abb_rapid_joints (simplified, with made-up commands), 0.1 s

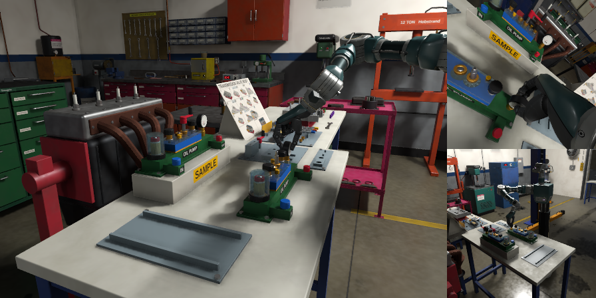R joints 97 49 -114 118 -134 70 -83, 531 -150 104, 0 2 -100, 97 -26 0, 14, tips 15 32 124, 23 62 125, 6 61 125, -10 42 56, -22 42 51. Torso joints 726. Base. Camera 578 869 392, 15 -95 -28, -99 -15 -1
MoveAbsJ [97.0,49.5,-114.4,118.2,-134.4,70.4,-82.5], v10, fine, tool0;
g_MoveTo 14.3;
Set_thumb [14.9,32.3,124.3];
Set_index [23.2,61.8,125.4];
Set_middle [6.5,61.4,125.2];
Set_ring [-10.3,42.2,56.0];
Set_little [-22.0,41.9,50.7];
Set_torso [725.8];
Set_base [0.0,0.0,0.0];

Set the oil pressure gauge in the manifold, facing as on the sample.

MoveAbsJ [97.0,49.5,-114.4,118.3,-134.3,70.5,-82.6], v10, fine, tool0;
g_MoveTo 0.4;
Set_thumb [15.9,36.8,123.3];
Set_index [23.2,59.3,124.9];
Set_middle [6.5,58.9,124.7];
Set_ring [-10.6,42.4,55.8];
Set_little [-21.3,41.1,51.4];
